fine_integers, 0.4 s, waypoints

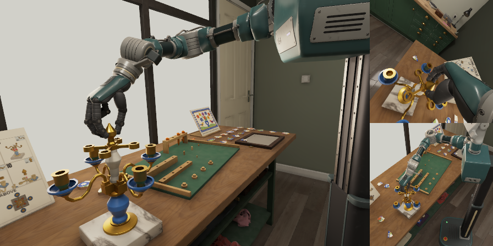R 522 107 292, 0 0 -100, 59 81 0, 21, tips 13 29 124, 25 64 125, 8 66 125, -10 43 56, -22 41 51. Base. Camera 248 553 399, 19 -96 -19, -98 -18 -4
52242,10714,29235,9718,29868,48,2060,1257,2937,12368,2547,6386,12480,789,6609,12529,-1001,4348,5562,-2175,4146,5052,0,0,0

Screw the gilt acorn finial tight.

52230,10699,29138,14006,28095,-4,552,2254,6540,10667,2101,4602,11782,504,4604,11575,-1042,4307,5561,-2134,4146,5050,-10,-1,4
